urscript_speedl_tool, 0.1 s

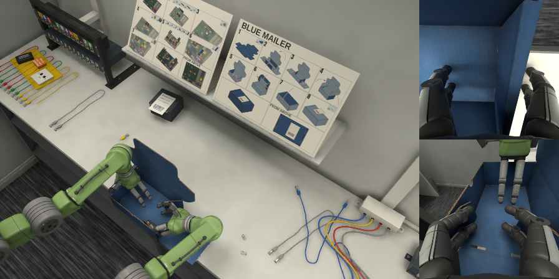R -201 1270 570, -81 47 36, 43 4 90, 55, tips 18 -35 147, 18 36 147, -18 32 146, -18 -32 146. L -313 1305 700, 2 100 0, -79 1 62, 126, tips 18 74 146, 18 -75 146, -18 -74 146, -18 73 147. Base. Camera 2168, 0 81 59, 100 0 0

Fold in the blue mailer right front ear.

speedl(in_tool([-0.063, 0.012, -0.147, -0.41, 0.32, -0.06]), a=5) # right
rq_move(146) # right
set_thumb([0.000, 0.000, 0.000]) # right
set_index([0.000, 0.000, 0.000]) # right
set_middle([0.000, 0.000, 0.000]) # right
set_ring([0.000, 0.000, 0.000]) # right
speedl(in_tool([-0.003, 0.003, 0.002, 0.00, 0.00, 0.00]), a=5) # left
rq_move(16) # left
set_thumb([0.000, 0.000, 0.000]) # left
set_index([0.000, 0.000, 0.000]) # left
set_middle([0.000, 0.000, 0.000]) # left
set_ring([0.000, 0.000, 0.000]) # left
set_base([0.000, 0.000, 0.00])
